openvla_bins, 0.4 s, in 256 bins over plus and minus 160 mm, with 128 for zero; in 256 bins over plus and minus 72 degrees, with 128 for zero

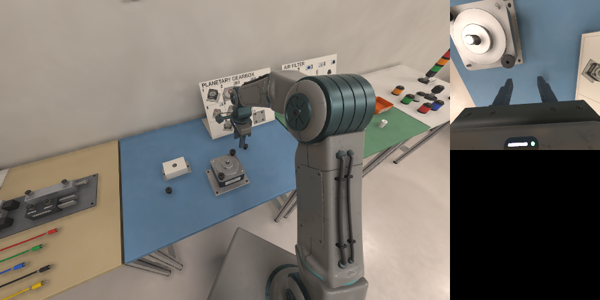R 62 -41 750, 0 64 77, -34 -72 60, 48. Base. Head 26 50. Camera 690, 0 -64 -77

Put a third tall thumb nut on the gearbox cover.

143 114 149 128 74 63 110 128 128 128 128 128
